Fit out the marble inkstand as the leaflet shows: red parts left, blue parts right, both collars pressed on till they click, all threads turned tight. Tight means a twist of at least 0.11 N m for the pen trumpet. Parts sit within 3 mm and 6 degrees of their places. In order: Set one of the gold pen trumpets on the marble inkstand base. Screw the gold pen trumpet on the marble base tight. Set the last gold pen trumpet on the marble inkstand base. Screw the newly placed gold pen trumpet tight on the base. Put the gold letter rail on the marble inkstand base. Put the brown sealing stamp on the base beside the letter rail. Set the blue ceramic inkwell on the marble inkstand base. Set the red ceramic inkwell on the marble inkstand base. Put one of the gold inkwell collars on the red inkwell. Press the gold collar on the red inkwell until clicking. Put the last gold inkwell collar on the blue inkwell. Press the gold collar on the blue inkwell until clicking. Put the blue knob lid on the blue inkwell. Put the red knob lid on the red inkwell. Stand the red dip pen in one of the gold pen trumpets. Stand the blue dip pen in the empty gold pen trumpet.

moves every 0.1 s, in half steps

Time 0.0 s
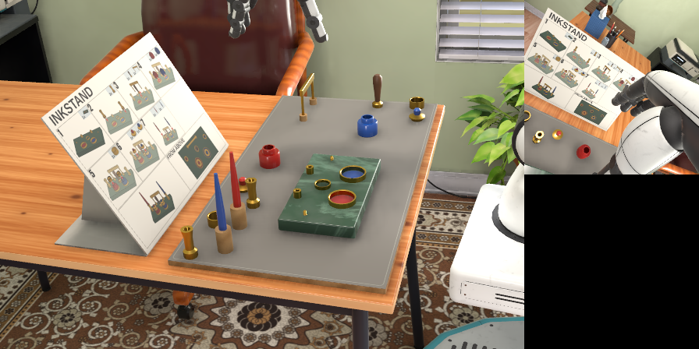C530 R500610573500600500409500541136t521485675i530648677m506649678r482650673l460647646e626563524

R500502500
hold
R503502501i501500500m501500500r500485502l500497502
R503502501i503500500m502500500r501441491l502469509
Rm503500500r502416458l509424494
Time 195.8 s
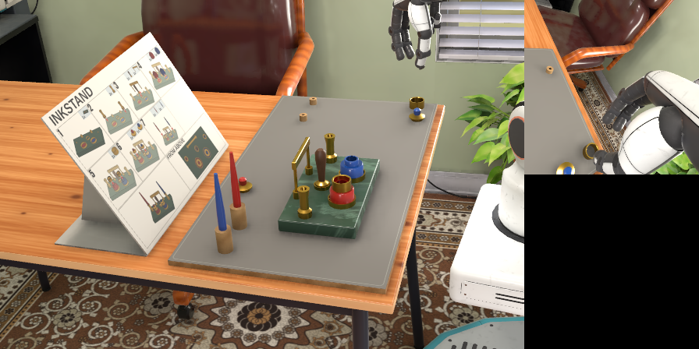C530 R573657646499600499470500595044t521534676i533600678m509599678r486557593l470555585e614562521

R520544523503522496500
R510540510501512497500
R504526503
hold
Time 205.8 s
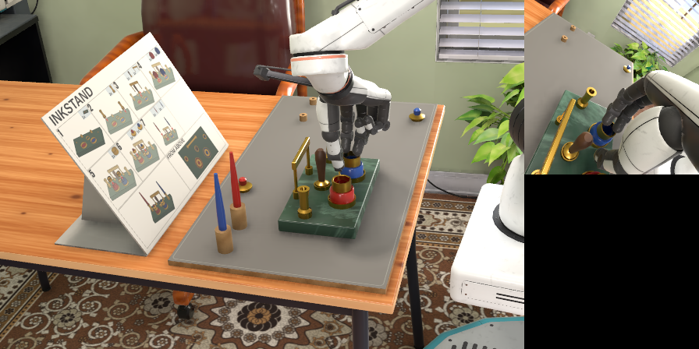C530 R527666556500600504547496588038t521537677i533597678m509596677r486557594l470555585e608562530

R501532497
R501518497
R503500501i500496500m500500502
R517480527
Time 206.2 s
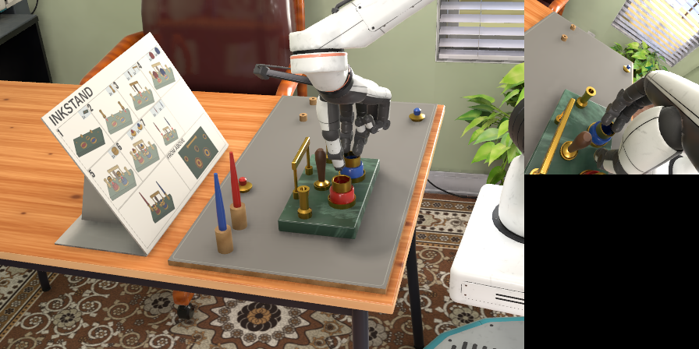C530 R527666556501600502547498588037t521537677i534595679m509596679r486557594l470555585e609562530

R536462556
R550466577i500502500m500500499
R555482586i500503500
R559494589500502500500
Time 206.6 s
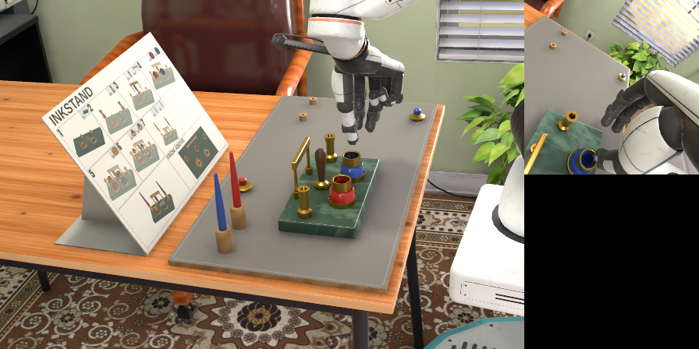C530 R536659571500600499546501589036t521537677i534594678m509595678r486557594l470555585e622563529

R560496590502502499500
R557500590
R558502591
R557502590
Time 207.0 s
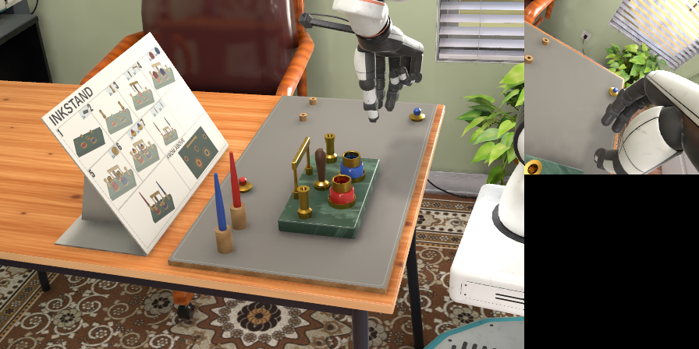C530 R548659591499600498547502588037t521537677i534596678m509595678r486557594l470555585e628564524

R559502589
R559504589
R557504590505502497500
R557506590
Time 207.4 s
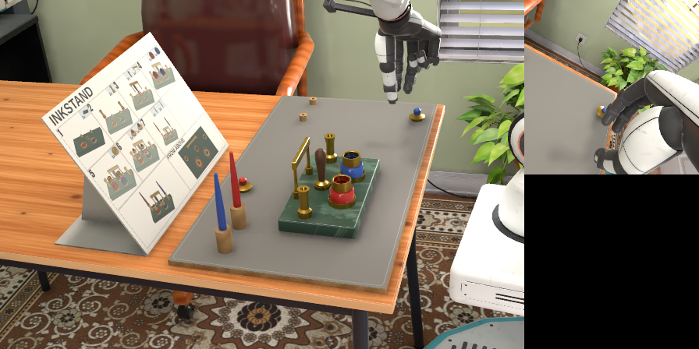C530 R560659611500600498547502588037t521537677i534596678m509595678r486557594l470555585e626564519

R555508586
R555514582506502499500
R548518574
R533522550
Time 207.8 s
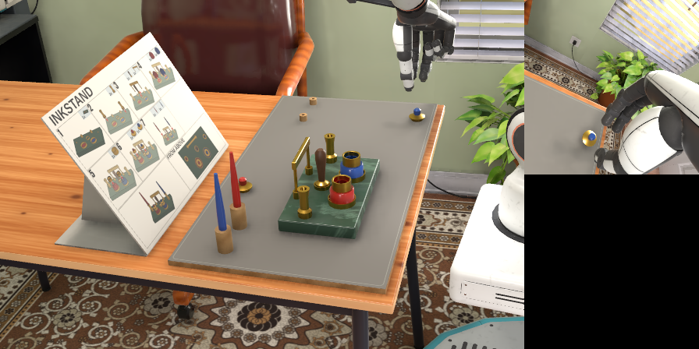C530 R571661629499600498547502588037t521537677i534596678m509595678r486557594l470555585e619563521

R517522527503502498500
R508514510
hold
hold
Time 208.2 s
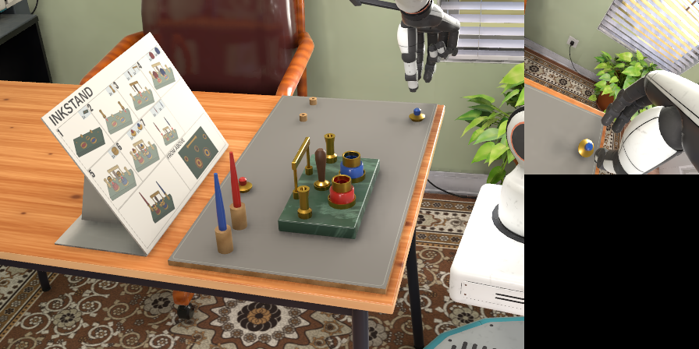C530 R573664632500600499548501588037t521537677i534596678m509595678r486557594l470555585e617562523

hold
R500518500t500504500i500496500m500497500
R500534500t500503499i500498499m500498499r500500499l500500499
R500554500t500507499i499496499m500497499r500500497l500501498
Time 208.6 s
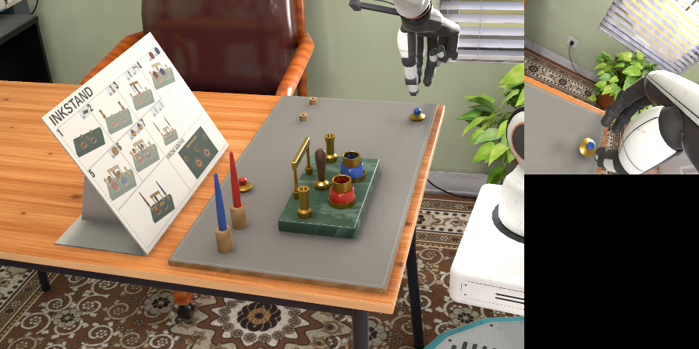C530 R573667632500600499548500588032t521540677i534593678m509593678r486557594l470555585e616562524

R500568500t500501500i500499500m500499500r500500499l500501500
R500564500t500503500i500498500m500498500l501500500
R500548500t500505499i500497500m500497500r500501497l501500497
R502530499t500499500i500501500m499500500r500500501l500500501
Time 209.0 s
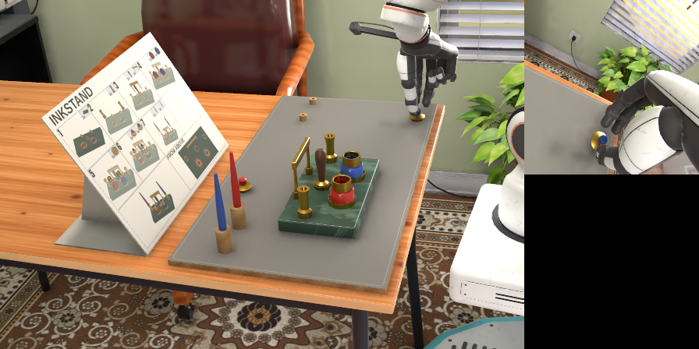C530 R573680632501600499548500588026t522544676i534591678m509591677r486557592l470556583e612562530

R500518500t500502500i500499500m500499500r500500501l500499500
Rt500497501i500501501l500500502
Ri500499500r500500501
R502502499
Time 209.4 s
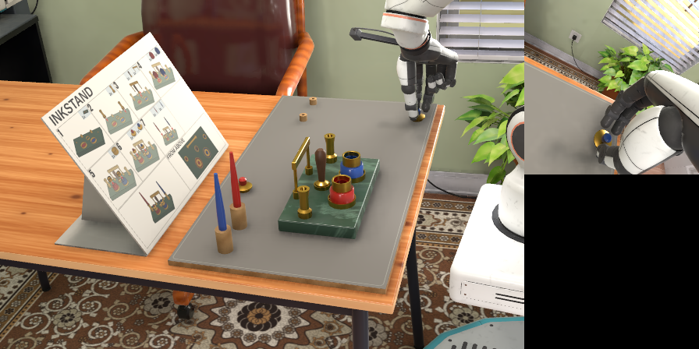C530 R573682632500600500548500588026t521543676i534591678m509590677r486557593l470556584e611562531

hold
Rt500503500i500498500m500498500
Rt500505500i500496500m500496500
hold
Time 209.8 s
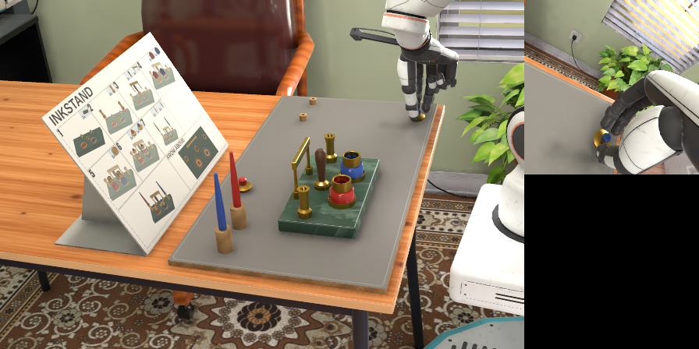C530 R574682632500600500548500588022t522545677i534588678m509588677r486557594l470556584e611562531

Rt500504500i500496500m500496500
Rt500504500i500496500m500496500
Rt500504500i500496500m500496500
Rt500504500i500496500m500496500
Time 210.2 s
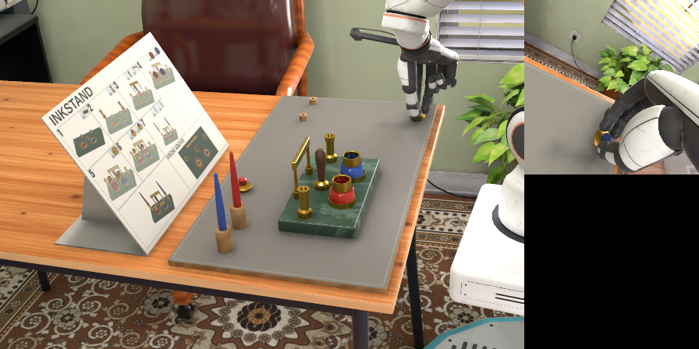C530 R574682632500600500548500588012t522550677i534583678m509583677r486557594l470556584e611562531

Rt500505500i500496500m500496500
Rt499500500i500495500m500496500
Ri500499500m500495500
Ri500501500m500495500
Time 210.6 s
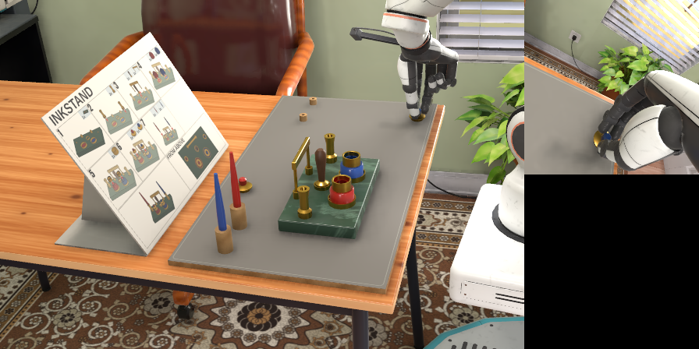C530 R574682632500600500548500588009t521550677i534580678m509580678r486557594l470556584e611562531

R499504498m500495500
Rt500503500i500499500m500499500
Rt501507498i499496499m499498498r500500499l500500499
R499504498t501509498i499495499m499497498r500500496l501500496
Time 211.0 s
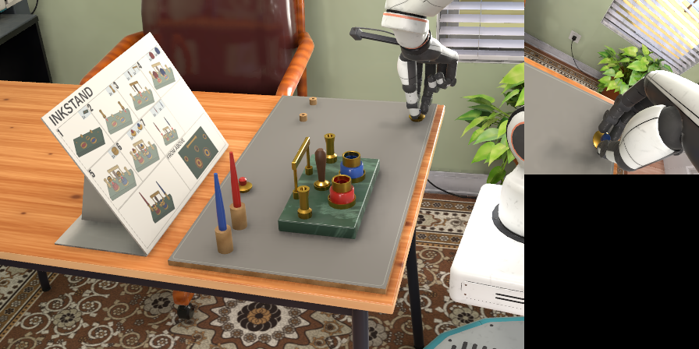C530 R573681632500600500548500588008t521550677i534580678m509578678r486557594l470556584e612562531

R500492500
R499472498r500500496l501501496
R491442484t500505499r500500496l501501496
R481420470r500500496l500501497
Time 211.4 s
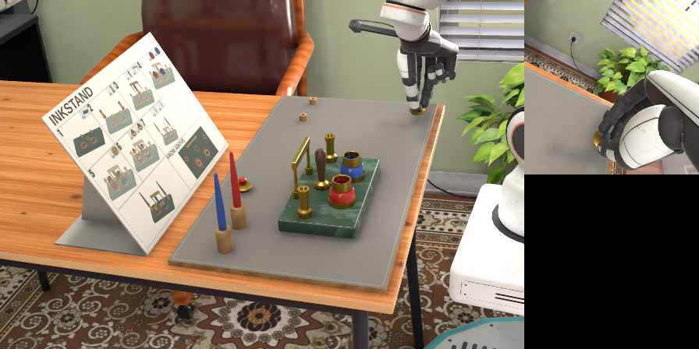C530 R573675631500600500548500588006t521552677i534580679m508577678r486557588l470557579e615562527

R467420450r500501497l500501497
R455434431t501506498i499495498r500501497
R446450420t501507498l500501498
R443464415r499501497l500501498
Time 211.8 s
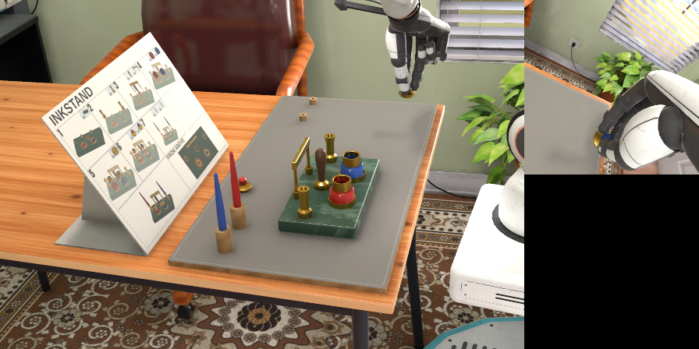C530 R564659617500600501548499587005t521551677i534580678m508577678r486558584l469558576e624564519

R442476409r499502498
R441484407
R440492408
R440496408
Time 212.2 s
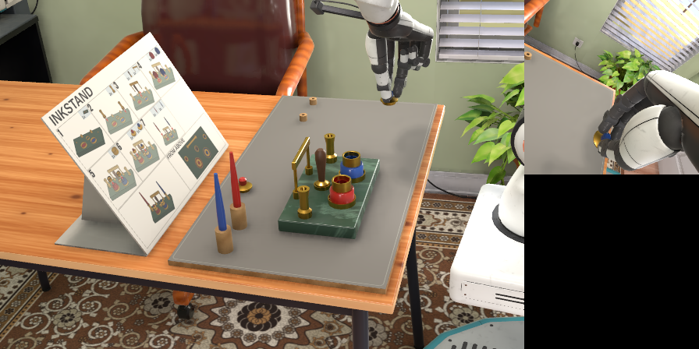C530 R552655596501600502548498587005t521552677i534580678m508577678r486559583l469559575e630564522

R439500406r500501499l501500499
R439502406
R440506408
R442512409
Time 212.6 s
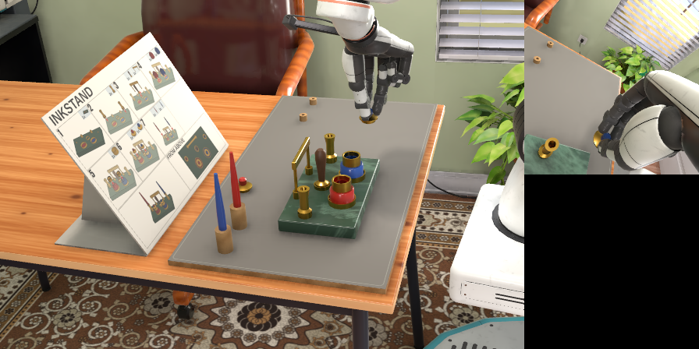C530 R539654576501600502548498587005t521552677i534580678m508577678r486560582l469559574e625563529

R448522419
R460530436
R477532463
R491526489
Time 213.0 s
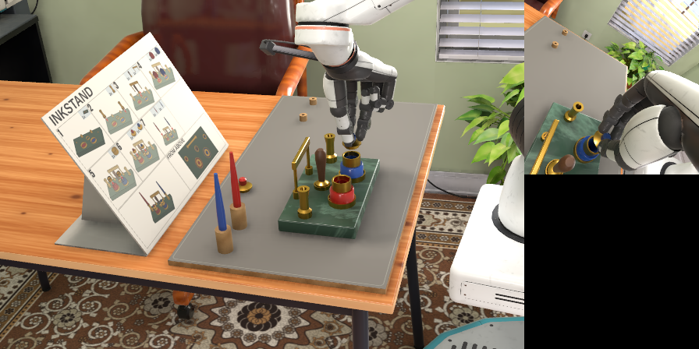C530 R530659562501600501548499588005t521552677i534580678m508577678r486560582l470559574e615562531

R500516500
hold
Rt500506498m501499500
Rt500505499i499496499r500500501l500499501
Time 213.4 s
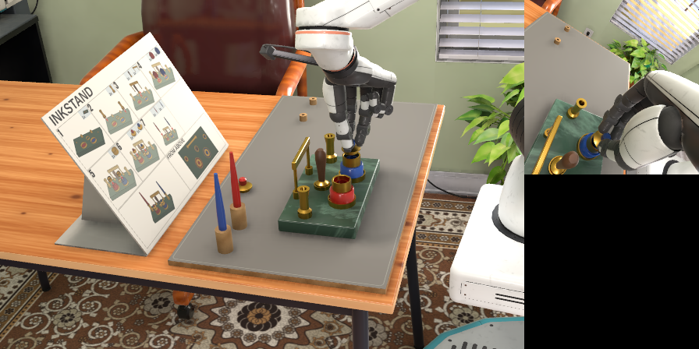C530 R530661561500600499548500588005t521552677i534580678m509577678r486560582l470559574e615562530

Rr500499502l500499502
R500506500502498499500
R500510500503498496500l501500502
R501512502
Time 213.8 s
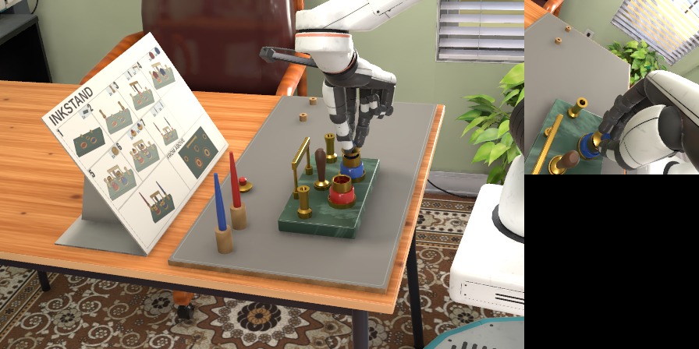C530 R530662561502600500547499588006t520551677i534579678m509578678r486559584l469558576e614562530

R501512502
R501514502
R500514500
hold
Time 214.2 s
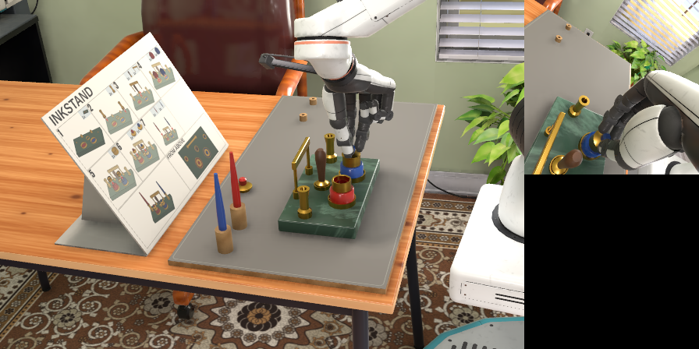C530 R530665562502600501548499588006t520551677i534579678m509578678r486559584l470558577e612562530

hold
Rt501504499i499497499
Rt500501500i500499500m500499500
Rt500499500i500501500m500501500
Rt500499500i500501500m500502500
Rt500498500i500502500m500503500
Rt500497500i500502500m500503500
Rt500495500i500506500m500508500r500500502l500500501
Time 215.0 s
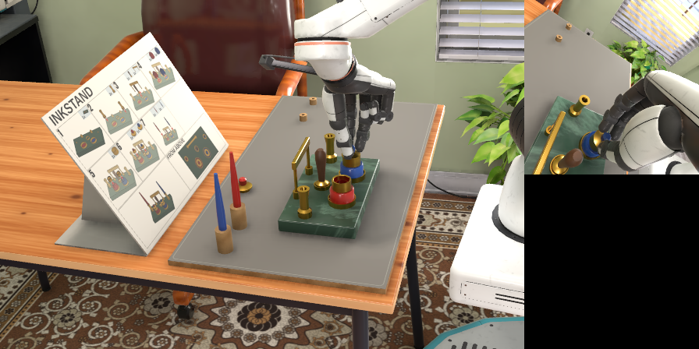C530 R530665561502600501547499588011t520549677i534582679m509580678r486559584l470558577e612562530

Rt501492500i500509500m500513500r500498504l501498503
Rt501494499m500509500r500498507l500498505
Rt501497499r500499507l501499506
Rr500500503
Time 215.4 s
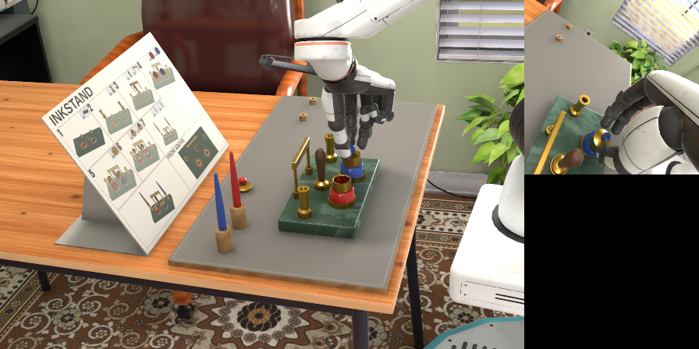C530 R530665561502600501547499588028t521542677i534591679m509591678r486557591l469556582e612562530

Rr500500503
R501500502l500500501
R501482502
R496462500
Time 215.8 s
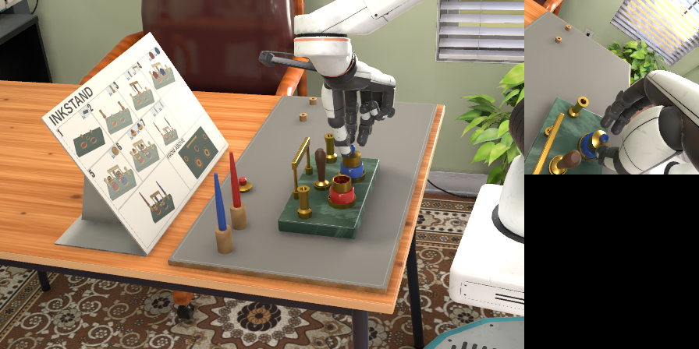C530 R530662562502600501547499588028t521542676i534591679m509591678r486557594l470556584e613562530

R468444504501502502500
R439442509500506500500
R414458514500510500500
R399482515498510501500
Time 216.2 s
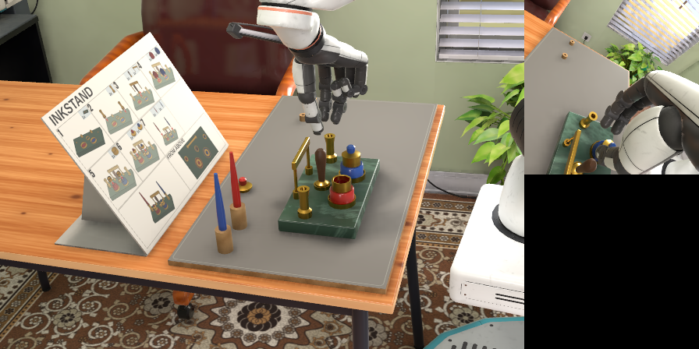C530 R515651563501600501552499585028t521542676i534591679m509591678r486557594l470556584e604562531

R390496516498510501500
R388506517499510503500
R392516516499510503500
R395526517499510503500
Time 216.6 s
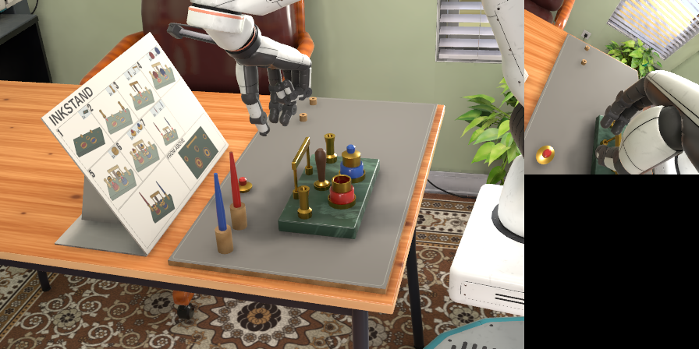C530 R491652566502600500559499581028t521542676i534591679m509591678r486557594l470556584e579568532

R408542515500508504500
R423556511500506504500
R456552506500504504500
R481542504
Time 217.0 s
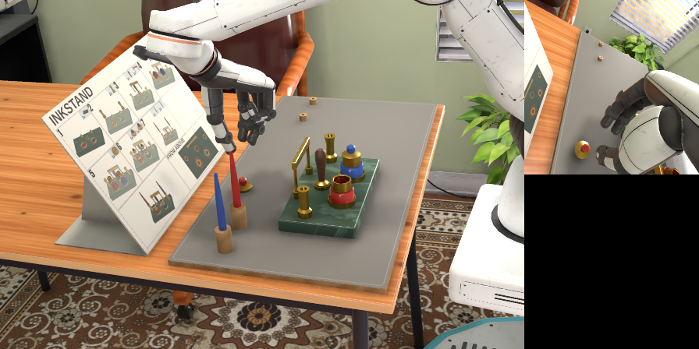C530 R477662568501600500563499578028t521542676i534591679m509591678r486557594l470556584e561578533

R497524502
hold
hold
hold
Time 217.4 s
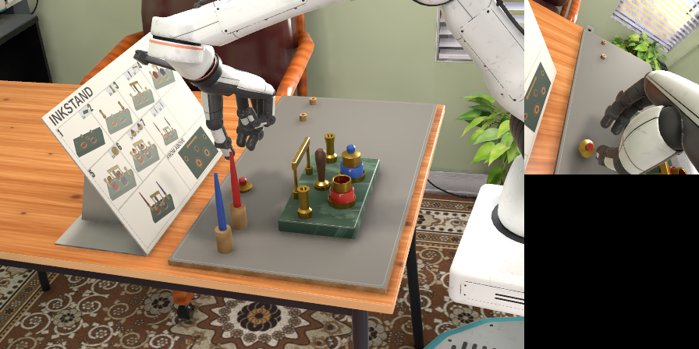C530 R477664568500600500562500578028t521542676i534591679m509591678r486557594l470556584e560578533

hold
hold
hold
R505500502
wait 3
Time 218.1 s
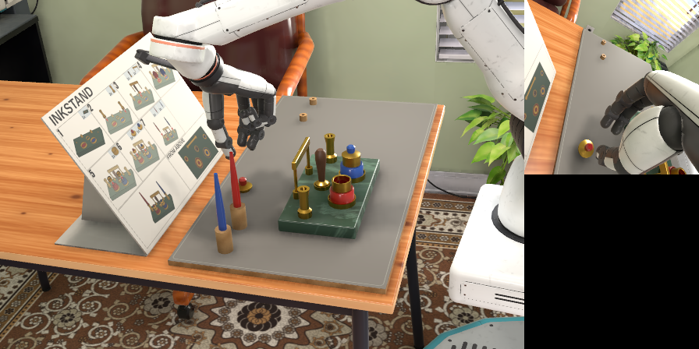C530 R477664568500600500562500578028t521542676i534591679m509591678r486557594l470556584e561578533

R503514501
R503532501
R503554501
R503566501
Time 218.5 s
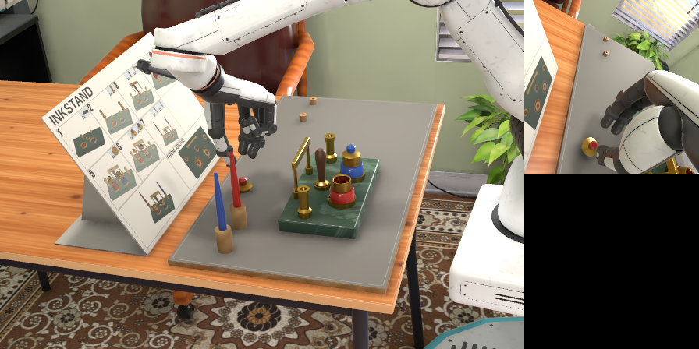C530 R477670568500600500562500578028t521542676i534591679m509591678r486557594l470556584e559579534

R503564501
R502544499
R503526501
R503516501
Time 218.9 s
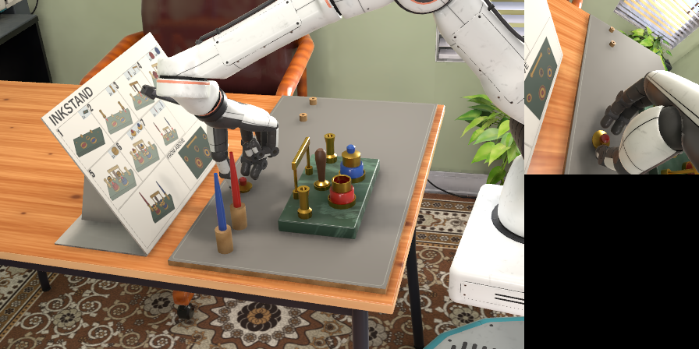C530 R477681568500600500562500578028t521542676i534591679m509591678r486557594l470556584e557581534

R503508501
hold
hold
Rt500502500i500495499m500497500
Rt500504500i500493499m500495500
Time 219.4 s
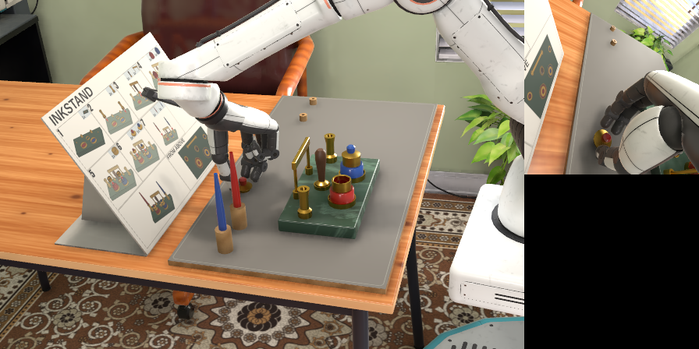C530 R477682568500600500562500578027t521542676i534590678m509591678r486557594l470556584e556581534

hold
Rt500504500i500496500m500495500
Rt500503500i500496500m500495500
Rt500503500i500496500m500495500
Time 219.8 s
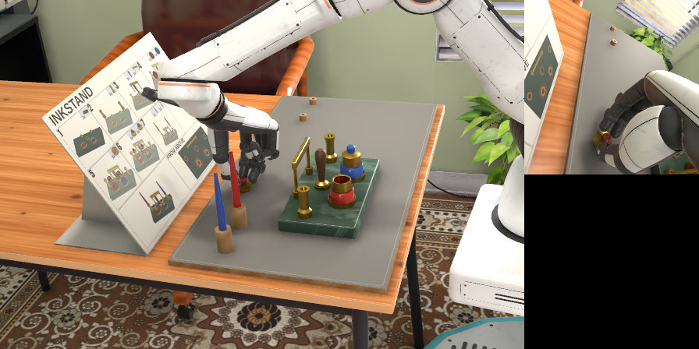C530 R477681568500600500562500578015t521547676i534583678m509584678r486557594l470556584e556581534

Rt500504500i500496500m500495500
Rt500504500i500496500m500495500
Rt500504500i500496500m500495500
Rt499500500i499500500m500499500
